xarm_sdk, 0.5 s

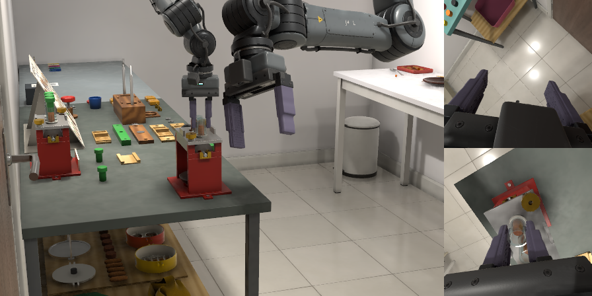R 269 -127 189, 0 0 -100, 85 -52 0, 27. L 527 493 329, 18 44 -88, 29 -88 -37, 94. Base. Camera 1137 1326 593, -52 -81 -27, -84 54 0
right.set_servo_cartesian([268.8, -126.9, 189.5, -179.7, 0.1, 58.6])
right.set_gripper_position(248)
left.set_servo_cartesian([527.3, 492.9, 328.6, -157.0, -16.5, 11.6])
left.set_gripper_position(850)
base.move(0.0, 0.0, 0.0)

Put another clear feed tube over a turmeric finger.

right.set_servo_cartesian([268.8, -126.8, 188.8, -179.7, 0.2, 58.6])
right.set_gripper_position(383)
left.set_servo_cartesian([527.3, 492.8, 328.6, -157.0, -16.5, 11.6])
base.move(0.0, -0.1, 0.0)
